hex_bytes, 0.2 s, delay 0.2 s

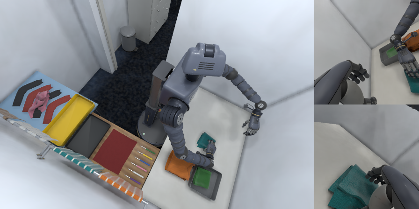R 605 1262 134, 17 94 28, 48 -33 82, 77, tips 15 1 125, 21 93 126, 4 92 125, -13 93 122, -28 94 108. L 810 1007 229, -6 96 -27, 21 28 94, 48, tips 15 -16 124, 21 -79 125, 4 -78 125, -13 -79 121, -28 -81 109. Base. Camera 2085, 11 92 38, 99 -12 0

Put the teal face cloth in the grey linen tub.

8147CF8058447F9803341800800800800800800800800800800800800800800800800800800800800800803800800800800800800800800800800800800800800800800800800
